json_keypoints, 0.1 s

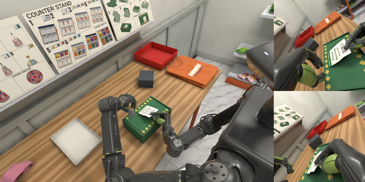R 429 32 120, 98 7 -18, 8 -100 3, 0, tips 7 48 121, 19 41 121, 6 45 62, -10 43 56, -22 42 51. L 525 98 145, 4 -18 -98, -24 95 -19, 16, tips 15 -32 124, 23 -63 125, 6 -64 125, -10 -41 65, -21 -39 59. Base. Camera 94 445 816, 53 -49 -70, -72 -69 -6
{"right": {"points": [311.5, 22.9, 142.0, 428.3, 41.7, 119.5, 429.9, 21.8, 120.1], "thumb": [7.1, 48.0, 120.7], "index": [18.6, 41.3, 121.3], "middle": [6.2, 44.8, 62.4], "ring": [-10.3, 43.0, 56.1], "little": [-22.0, 41.9, 51.2]}, "left": {"points": [519.9, 119.9, 263.1, 520.4, 115.4, 141.8, 529.3, 80.7, 148.7], "thumb": [15.1, -31.8, 123.5], "index": [23.4, -62.8, 124.9], "middle": [6.2, -63.8, 124.8], "ring": [-9.8, -40.8, 65.5], "little": [-21.1, -39.3, 59.4]}, "base": [0.0, 0.0, 0.000]}

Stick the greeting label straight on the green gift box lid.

{"right": {"points": [311.5, 23.2, 142.0, 428.3, 42.0, 119.5, 429.9, 22.1, 120.1], "thumb": [16.2, 55.7, 118.2], "index": [19.1, 36.3, 118.8], "middle": [6.2, 44.7, 62.9], "ring": [-10.7, 42.5, 55.6], "little": [-21.4, 41.1, 51.3]}, "left": {"points": [517.7, 71.0, 255.1, 517.0, 72.0, 133.4, 526.9, 33.8, 139.6], "thumb": [15.1, -28.6, 124.5], "index": [23.4, -64.0, 125.2], "middle": [6.2, -64.6, 125.4], "little": [-20.9, -39.3, 59.5]}, "base": [0.1, 0.1, 0.000]}
